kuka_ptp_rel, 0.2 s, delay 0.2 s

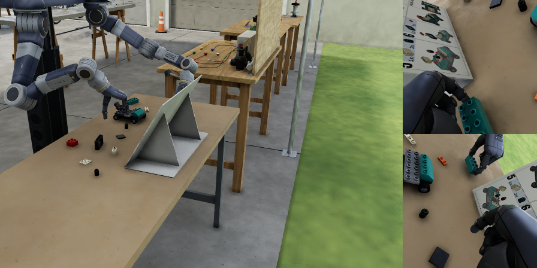R joints 65 34 -71 104 57 -83 -37, 440 -172 111, 0 0 -100, 55 84 0, 55, tips 15 -1 124, 15 94 125, 6 43 74, -10 40 66, -22 39 59. L joints 28 58 -71 48 90 -68 -75, 575 127 37, 0 0 -100, -13 99 0, 39, tips 15 -9 124, 15 -82 125, 6 -45 62, -10 -43 56, -22 -42 51. Torso joints 564. Base. Camera 1329 -1401 684, -35 85 -40, 92 40 4

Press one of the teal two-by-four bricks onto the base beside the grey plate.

R: PTP_REL {A1 -0.02, A2 0.12, A3 0.18, A4 -0.56, A5 0.34, A6 0.13, A7 -0.42}
R: GRIP(55.4)
L: PTP_REL {A1 -0.56, A2 0.16, A3 0.06, A4 -0.61, A5 0.07, A6 0.08, A7 -0.02}
L: GRIP(23.4)
SET_base({forward -23.3, left 29.9, turn_left 0.00})
